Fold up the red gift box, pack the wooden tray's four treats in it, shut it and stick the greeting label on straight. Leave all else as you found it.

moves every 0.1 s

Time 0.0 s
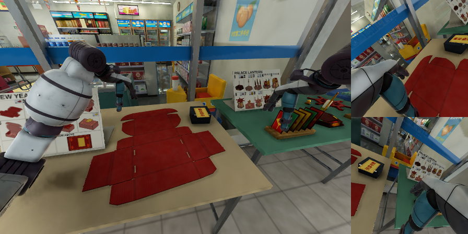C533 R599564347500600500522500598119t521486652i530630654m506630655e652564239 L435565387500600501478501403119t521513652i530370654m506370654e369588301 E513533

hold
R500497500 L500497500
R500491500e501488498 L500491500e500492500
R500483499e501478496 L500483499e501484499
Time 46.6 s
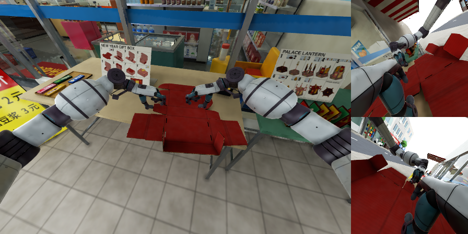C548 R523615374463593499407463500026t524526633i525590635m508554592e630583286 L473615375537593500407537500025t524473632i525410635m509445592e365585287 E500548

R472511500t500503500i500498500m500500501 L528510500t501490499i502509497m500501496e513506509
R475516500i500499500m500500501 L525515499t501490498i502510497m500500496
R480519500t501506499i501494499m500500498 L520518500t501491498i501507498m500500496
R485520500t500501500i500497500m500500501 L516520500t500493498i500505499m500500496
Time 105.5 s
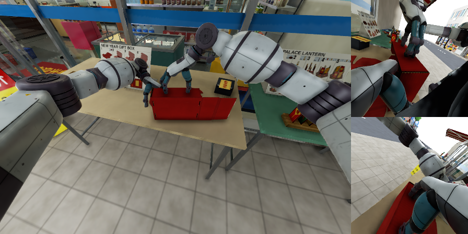C548 R499586372499600500400499500091t521503654i530614654m505614655e613557310 L468611374493564424400500509077t521489653i530391655m505393655e402556322 E500548

Rm500501500 Lt500512500i500489500m500490500
Lt500511500i500490500m500490500
Rm501501500 Li500494500
Li500499500
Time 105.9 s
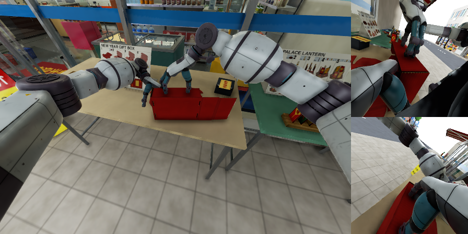C548 R499586372499600500400499500091t521503654i530614654m505614654e613557310 L468611374493564424400500509103t521503653i530378655m505381655e402556322 E500548

Rt502502500 Li500502500
hold
Rt501502499
L500500503
L497496510504496500500
L494490521510490500500
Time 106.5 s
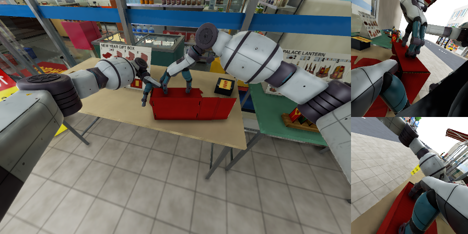C548 R499586372499600500400499500090t522503653i530614654m506614654e612557310 L467610375494566425400500507104t521504653i530380655m505380655e402555322 E500548

Rm501500501 L493482528516489499500
Rt500501501 L497477529520494499500e484475497
Rt500500501 L500471525524498500500e481469496
L501464518526500501500e472467489
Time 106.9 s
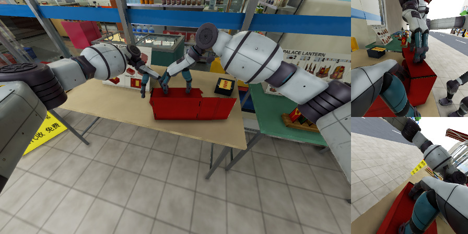C548 R499586372499600500400499500089t522504653i530614654m506613654e613557310 L467601388502584446400500497104t521504653i530380655m505380655e394545320 E500548

L496465509520496501500e466473484
Rm500500501 L492470501508488499500e464483480
Rt499499500 L490479498500481496500e463492478
Rt499498500 L490485498497476495500e462496476
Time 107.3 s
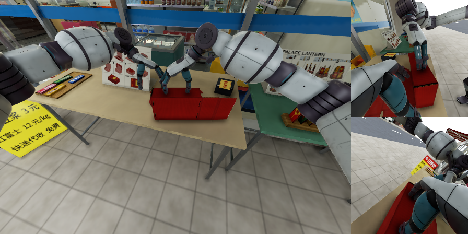C548 R499586372499600500400499500089t522504653i530614654m506613655e613557310 L464589390509592461402502482104t521504653i530380655m505380655e380537313 E500548

L491489497496473495500e460498472
L492490495495473495500e462497471
L492491493495473495500e463496469
L492492491496472495500e462494465
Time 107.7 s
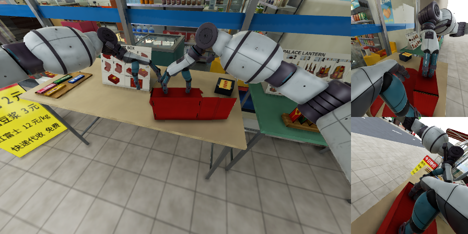C548 R499586372499600500400499500089t522503654i530614654m506613655e613557310 L462584388529588463416505445104t521504653i530380655m505380655e364535301 E500548

Rt499498500 L492495489496472494500e463493463
L492496488496472495500
L493499486496472495500
Rm501502500 L494501486496473495500
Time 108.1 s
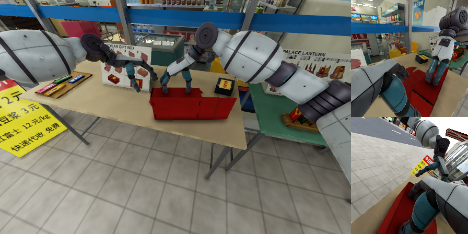C548 R499586372499600500400499500090t521502654i530614654m506613655e613557310 L460581384546584472442506419104t521504653i530380655m505380655e350530286 E500548

L495503486496475496500e480481471
Rt500499499e499501500 L496502487496477496500e486477476
L496502488497479496500
L496503487497481497500
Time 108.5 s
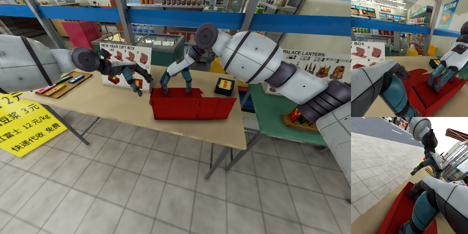C548 R499586372499600500400499500091t521502653i530614654m506613654e613557310 L458582379560579487475503403104t521504653i530380655m505380655e343522275 E500548

L496503486497482497500e491494483
L497502489497485498500e491504486
Rm500501501 L498502495498492499500e495506493
Rt500500501 Le499503499
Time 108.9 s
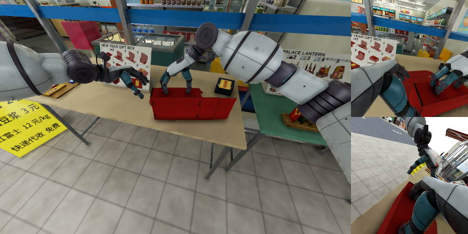C548 R499586372499600500400499500091t521502653i530614654m506613654e613557310 L457582374565576500499500400104t521504653i530380655m505380655e340521269 E500548

Rm500501501
Rt500501500
L503505500
L509511501
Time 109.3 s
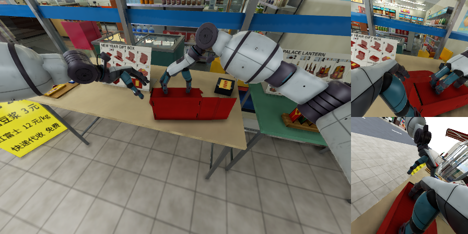C548 R499586372499600500400499500091t521502653i530614654m506613654e613557310 L457583374565576499499500400104t521504653i530380655m505380655e340522270 E500548

L514517502
Rt501501500 L515520502
L515520502
L515519501501500501500e508506513
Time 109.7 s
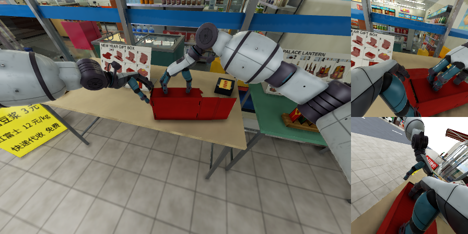C548 R499586372499600500400499500091t521502653i530614654m506614654e613557310 L463590375564577499499500400104t521504653i530380655m505380655e343525275 E500548

Rt501501501 L512515501
L507507501500500500500
hold
hold
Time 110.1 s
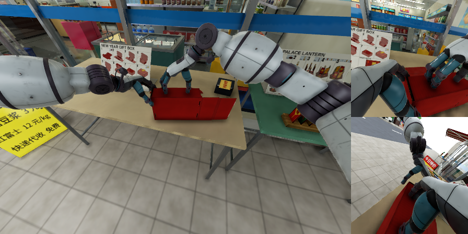C548 R499586372499600500400499500090t521503654i530614654m506614655e612557310 L467595375564577499499500400104t521504653i530380655m505380655e345527278 E500548

Lt500496500i500503500m501503500
Lt500493500i500506500m501506500
Lt500490500i500509500m500509500
Lt500490500i500510500m500510500
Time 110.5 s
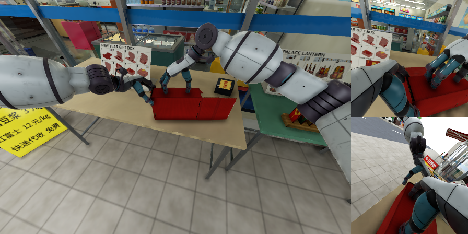C548 R499586372499600500400499500090t521503654i530614654m506614655e613557310 L467595375564577499499500400087t521495653i530388655m506388655e345527278 E500548

Lt500489500i500510500m500511500
Rm499500500 Lt500499500i500501500m500499500
Lt501489500i500506500m500501499
Rt500500499 Lt501477499i499513500m500505499
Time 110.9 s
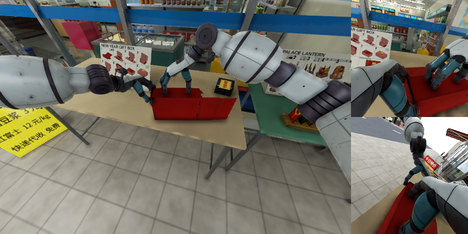C548 R499586372499600500400499500090t521503654i530614654m506613654e612557310 L467595375564577499499500400081t521491653i530390655m506390654e345527278 E500548

Lt502471498i499519500m500509499
hold
Rt500501500 Lt502470497i499522499m501513499
Ri500499500m500500501
hold
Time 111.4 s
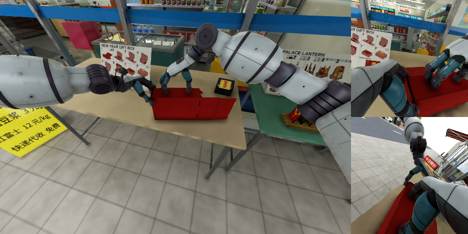C548 R499587372499600500400499500091t521502653i530614654m505613654e612557310 L467595375564577499499500400079t521490653i530391655m506391654e345527279 E500548

hold
Lt501472497i499518499m500510499
Rt500501501 Lt500488500i500508500m500505500
Rm501500501 Lt500501500i500500501m501500500
Li500499500m500499500
Lm500499500
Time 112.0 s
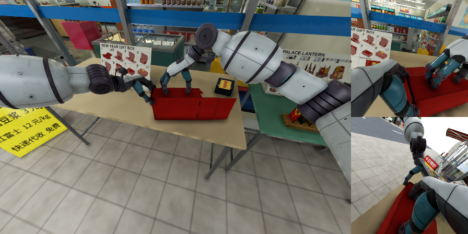C548 R499586372499600500400499500090t521503654i530613654m506613654e613557310 L467595375564577499499500400083t521492653i531389655m505389654e345527278 E500548

Rt500501500 Lt500501500i500500499m500499500
Li500499500m500498500
Lt500506500i500495500m500494500
Lt500510500i499490500m500491500
Rm500500501 Lt500508500i499493500m500494500
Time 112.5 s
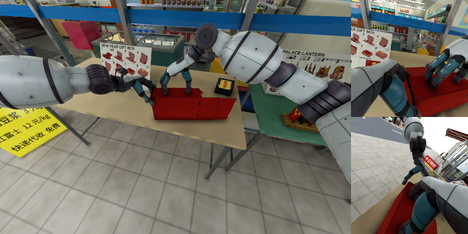C548 R499586372499600500400499500090t521503653i530613654m506613654e613557310 L467595375564577499499500400094t521498654i531383655m505383654e345527278 E500548

Li499498500m500498500
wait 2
Rt501501500 L499500500i500501500
Ri500498500 L498499501
R500493499t500503500i500495500m500496500 L492485501
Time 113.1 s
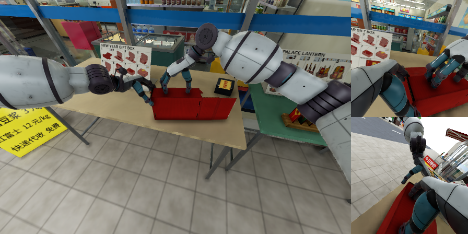C548 R499586372499600500400499500090t521503653i530613654m506613655e613557310 L467594375564577499499500400101t521502653i530382655m505381654e345527278 E500548

R501476499t500507500i500492500m500492500 L484466501t500492501i500505501m500503500
R509468496500500499500t500509500i500490500m500490499 L485461500503506502500t500499500i500502500m500502500
R519474492t500511500i500490500m500489500e515485493 L494470499506515505500t500496500i500503500
R529485490t500510500i500489500m500489500 L504480500507521508500t500503499i500498499
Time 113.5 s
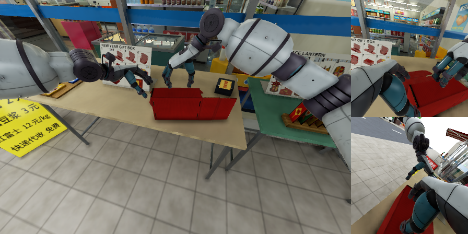C548 R504576370500600500400500500069t521512653i530601654m506603654e616552310 L462581375561579497489504401095t521499654i530385655m505383654e343521273 E500548

R536494490t500510500i500495500m500490500 L516487501508525509500e511492515
R541500490t500508500i500495500m500495500 L525493500509528510500t500502500i500499500
R542501488t500502500i500497500m500497500 L528497498510528510500
R542500487t500503500i500497500e530498474 L528499497510528510500
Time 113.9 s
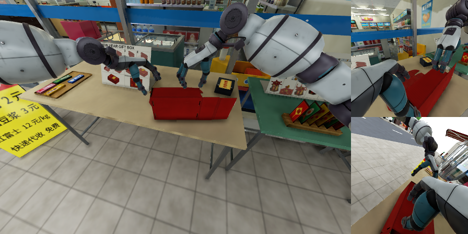C548 R518574366500600500400500500052t522522653i530594654m506594654e627551300 L468577374547587488455512411097t521501653i530384654m505383654e348519281 E500548

R541501486t500506499i500496499m500497499e529497473 L527500497510528510500
R541501487499501500500t500499500i500500501m500499500e527498473 L527500497510528510500
R542502488t500499500i500501500e526500472 L528501497510528510500
R542501488t500499500i500501500e525498472 L528501497509528510500
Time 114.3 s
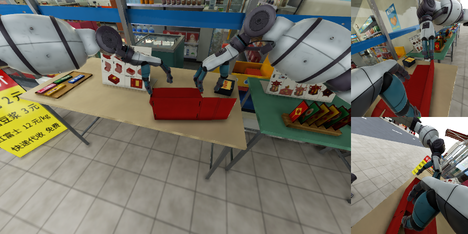C548 R538575359500600500400500501048t521523653i530592655m506592654e640551288 L480577372525596487418514444097t521501654i530384655m505383654e358522294 E500548

R542501487 L528500497509528510500
R542501487 L528500496510528510500e533499529
R541502487 L528500495510528510500e534495527
R538507488 L527505495509525509500e532498524
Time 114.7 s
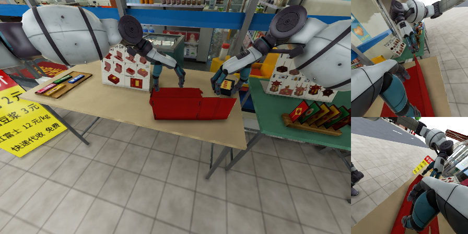C548 R554575354500600500400500501047t522524653i530592654m506592654e650550274 L490578371508599493402507479097t521501654i530384655m505383654e372522306 E500548

R531520491 L524519496506517506500e526503519
R521532494 L519529498502509503500t500499500i500502500m500502500e519509514
R510539498 L509525500501503501500t500501500i501500500m501500500
R503536500 L502516501t500492501i500505501m500503500
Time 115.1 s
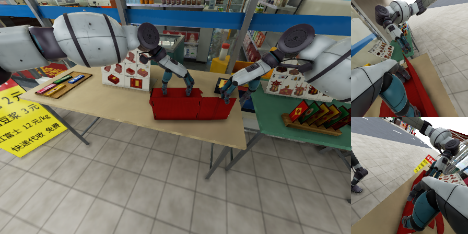C548 R565587351500600500400500501047t522524653i530592654m506592654e654552266 L500585370501600501400501501094t521500654i530385655m506386654e380524312 E500548

R499523500 L498518499t501480501i500512501m500505501
L498520500499500501500t501470499i499519500m500509500
Lt502468499i500520500m501510500
R500502503 L498521501i500519500
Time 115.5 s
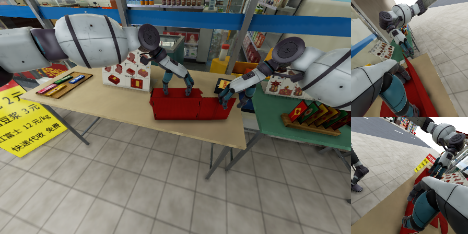C548 R565593351500600500400500501047t522524653i530592654m506592654e655555266 L500586371500600501400500501081t520492654i529389655m506393654e380525313 E500548

Lt502480499i500514500m500502500
Lt502490500i500509500m500498500
Lt502497500i500505500m500496500
Lt502501500i501502500m500495500
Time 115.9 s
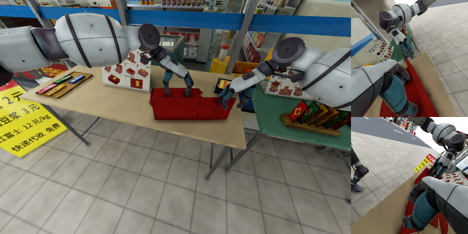C548 R565593351500600500400500501047t522524653i530592654m506592654e655555266 L500585371500600501400500501075t520487654i529391654m506394654e381525313 E500548

R501502504 Lt502503500i501500500m500495500
R501502505 Lt501504500i501499500
R500502505 Lt501505501i500498501m500497501
Lt501506500m500497501
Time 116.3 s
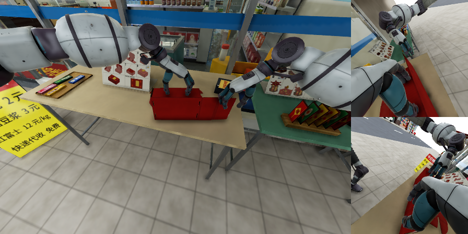C548 R566593351500600500400500501047t522524653i530592654m506592654e654555266 L500586371500600501400500501078t520489653i529391654m506390654e381525313 E500548

Li500497501
Lt501507500
R501502505
R504505518 Li501496500
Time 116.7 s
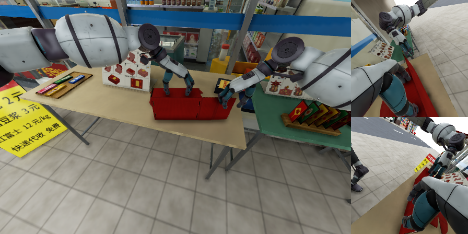C548 R566593352500600500400500501047t522524653i530592654m506592654e654555266 L500585371500600501400500501078t520489653i529392655m506389654e380525313 E500548

R507509534500501499500
R504508541e485503525 Lt501507500
R499504539e483501527 Lm500498500
R498501526
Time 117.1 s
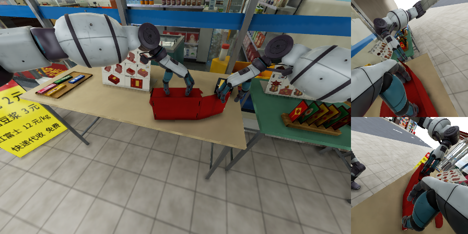C548 R567595366500600500400500501047t522524653i530592654m506592654e648556276 L500585370500600501400500501078t520489654i529392655m506389654e380525313 E500548

R499502512 Lt501508500
Rm499501500
hold
R499502505
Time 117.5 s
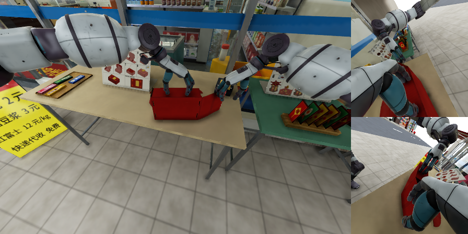C548 R567595368500600500400500501047t522524653i530592654m506592654e647557278 L500585371500600501400500501079t520489654i529392655m506388654e380525313 E500548

R492502517
R484503532
R477503539
R473503538e471500534
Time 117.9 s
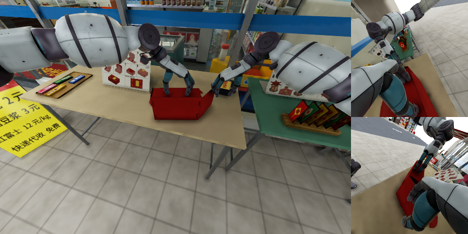C548 R562595378500600500400500501047t522524653i530592654m506592654e640558287 L500585371500600501400500501079t520489654i529392655m506387654e380525313 E500548

R469502535496500500500e466498536
R466502533493501500500t500498500i500502500m500503500e460497540
R463505531490501499500m500504500
R464508528487500499500
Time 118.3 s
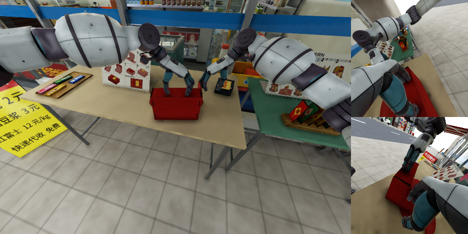C548 R548595391500600490400500502050t521523653i530594654m506593654e623557303 L500585371500600501400500501079t520489654i529392655m506387654e380525313 E500548

R467510524485500500500t500496500i500503500m500506500
R470512519484500500500t500498500i500501500m500504500
R473513511484501499500t500495500i500506500m500506500
R475513504484502499500t500499500i500505500m500499500
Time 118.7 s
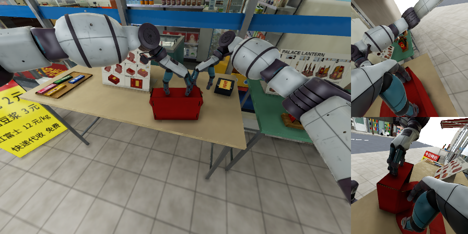C548 R536598398499594467400499502056t521520653i530593654m506599654e601558317 L500585370500600500400500501079t520489654i530392655m506387654e380525313 E500548

R479514497483502499500t500496500i500509500m500502500e469502512
R483515492483502500500t500496500i500510500
R490511494489502500500i501510500
Ri501508501
